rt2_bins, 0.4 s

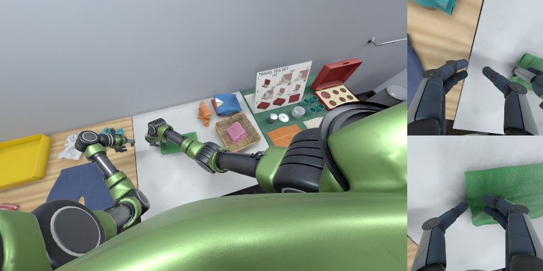R 510 166 813, -1 -11 -99, -6 -99 11, 28, tips 0 -23 145, 12 22 147, -12 22 147. L 504 338 907, 14 0 -99, 18 -98 3, 26, tips 0 22 146, 12 -21 147, -12 -21 147. Base. Camera 94 -14 1682, 42 -12 -90, -27 -96 0

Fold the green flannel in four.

0 128 128 121 128 128 128 198 128 128 128 128 128 128 128 128 128 128 128 128 128 128 128 202 128 128 128 128 128 128 128 128 128 128 128 128
